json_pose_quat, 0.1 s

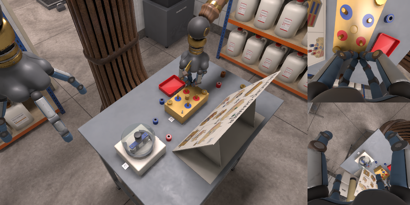R 412 -628 372, 0 0 -100, 10 99 0, 195, tips 0 -110 179, 109 0 179, 0 109 179, -109 0 179. L 522 -48 92, 0 1 -100, -54 -84 -1, 13, tips 0 16 179, 15 -1 179, 0 -17 179, -16 0 179. Base. Camera 868 -687 816, -43 46 -78, 76 65 -5
{"right": {"position": [0.412, -0.628, 0.372], "rotation": [0.000, -0.051, -0.999, 0.000], "gripper": 0.195, "thumb": [0.000, -0.110, 0.179], "index": [0.109, 0.000, 0.179], "middle": [0.000, 0.109, 0.179], "ring": [-0.109, 0.000, 0.179]}, "left": {"position": [0.522, -0.048, 0.092], "rotation": [0.003, -0.960, 0.280, 0.000], "gripper": 0.013, "thumb": [0.000, 0.016, 0.179], "index": [0.015, -0.001, 0.179], "middle": [0.000, -0.017, 0.179], "ring": [-0.016, 0.000, 0.179]}, "base": [0.000, 0.000, 0.000]}

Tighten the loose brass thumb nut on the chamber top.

{"left": {"position": [0.522, -0.047, 0.085], "rotation": [0.001, -0.883, 0.470, 0.000], "gripper": 0.012, "index": [0.017, 0.003, 0.180], "middle": [0.001, -0.016, 0.179], "ring": [-0.018, -0.002, 0.181]}}
